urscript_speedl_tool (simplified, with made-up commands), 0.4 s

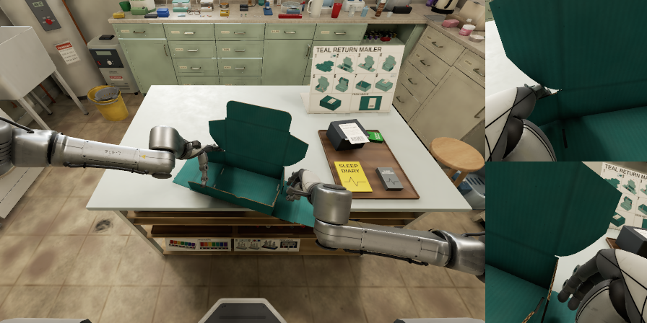R 161 602 375, -32 93 17, 32 -7 94, 37, tips 14 24 134, 25 77 135, 6 77 135, -11 78 132. L -96 605 458, 44 84 -31, -22 -24 -95, 104, tips 6 40 114, 25 -142 112, 7 -143 113, -11 -143 109. Base. Head 0 50. Camera 1453, 0 77 64, 100 0 0

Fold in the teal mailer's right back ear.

right: speedl(in_tool([0.116, 0.017, 0.061, -0.61, -0.38, -0.17]), a=5)
right: rq_move(189)
right: set_thumb([0.001, 0.011, -0.001])
right: set_index([0.000, -0.009, 0.000])
right: set_middle([0.000, -0.014, -0.001])
right: set_ring([0.000, -0.016, 0.000])
left: speedl(in_tool([-0.001, -0.001, 0.000, 0.00, 0.00, 0.00]), a=5)
left: rq_move(1)
left: set_thumb([0.000, 0.000, 0.002])
left: set_index([0.000, 0.000, 0.000])
left: set_middle([0.000, 0.000, 0.000])
left: set_ring([0.000, 0.000, 0.000])
set_base([0.000, 0.000, 0.000])
set_head([0.00, 0.00])
